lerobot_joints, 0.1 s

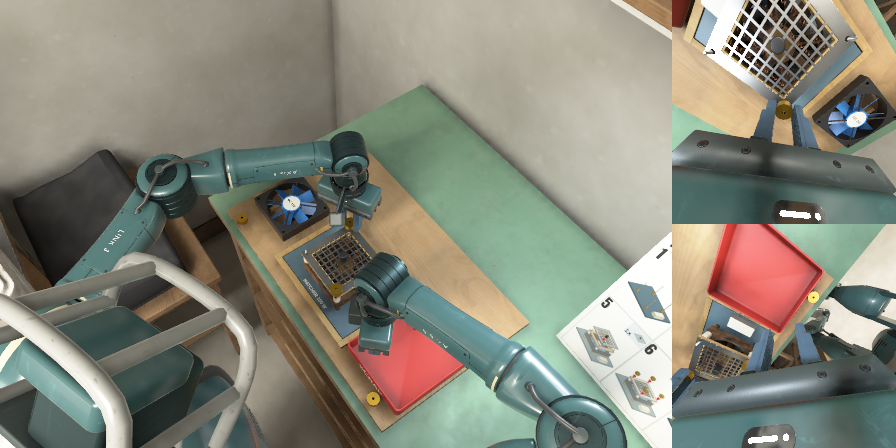R joints 116 40 -108 121 -73 80 146, 362 -128 955, 0 0 -100, -93 -36 0, 32. L joints 94 9 -95 60 -85 88 -127, 565 40 910, 0 0 -100, -4 100 0, 23. Torso joints 331. Base. Camera 39 -272 1854, 45 30 -84, 51 -86 -3
{"right_j1.pos": 116.0, "right_j2.pos": 40.0, "right_j3.pos": -107.5, "right_j4.pos": 121.5, "right_j5.pos": -73.0, "right_j6.pos": 79.6, "right_j7.pos": 145.8, "right_grip.pos": 29, "left_j1.pos": 93.6, "left_j2.pos": 9.1, "left_j3.pos": -94.5, "left_j4.pos": 59.7, "left_j5.pos": -84.9, "left_j6.pos": 88.3, "left_j7.pos": -127.3, "left_grip.pos": 21, "t1.pos": 331.5, "forward.pos": 0.0, "left.pos": 0.0, "turn_left.pos": 0.0}

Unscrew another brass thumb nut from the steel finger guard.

{"right_j1.pos": 116.0, "right_j2.pos": 40.0, "right_j3.pos": -107.5, "right_j4.pos": 121.4, "right_j5.pos": -73.0, "right_j6.pos": 79.5, "right_j7.pos": 145.7, "right_grip.pos": 29, "left_j1.pos": 93.8, "left_j2.pos": 9.3, "left_j3.pos": -94.9, "left_j4.pos": 60.0, "left_j5.pos": -84.6, "left_j6.pos": 87.8, "left_j7.pos": -96.9, "left_grip.pos": 15, "t1.pos": 331.6, "forward.pos": -0.2, "left.pos": 0.0, "turn_left.pos": 0.0}
